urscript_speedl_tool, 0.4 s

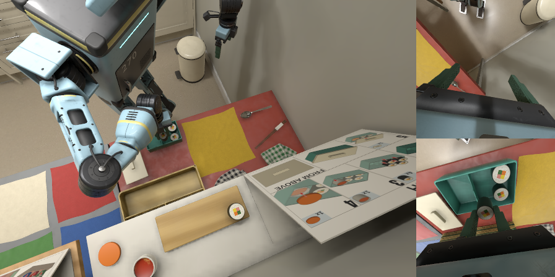R -168 864 314, 9 97 -23, 93 0 36, 35. L 99 732 701, 0 100 -1, 45 1 89, 110. Base. Camera 964, 4 94 33, 100 -4 0

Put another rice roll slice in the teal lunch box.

speedl(in_tool([0.017, 0.004, 0.033, 0.00, 0.00, 0.00]), a=5) # right
rq_move(178) # right
speedl(in_tool([0.000, 0.000, 0.000, 0.00, 0.00, 0.00]), a=5) # left
rq_move(0) # left
set_base([0.000, 0.000, 0.000])
